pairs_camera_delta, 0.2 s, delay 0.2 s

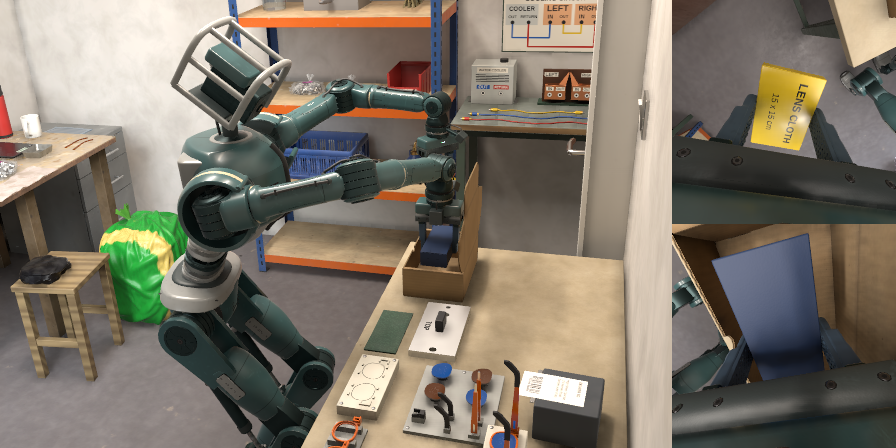R 257 55 1892, 5 91 42, 95 9 -31, 68. L 289 -136 2150, 6 91 41, -87 25 -43, 59. Base. Camera 940, -6 -91 -42

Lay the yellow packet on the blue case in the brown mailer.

R: position x=+4 y=+54 z=+25 rotation rx=+0.0 ry=+0.0 rz=-0.1 grip=-3 | L: position x=+0 y=+0 z=+0 grip=-2 | base forward=+0 left=+0 turn_left=+0.0
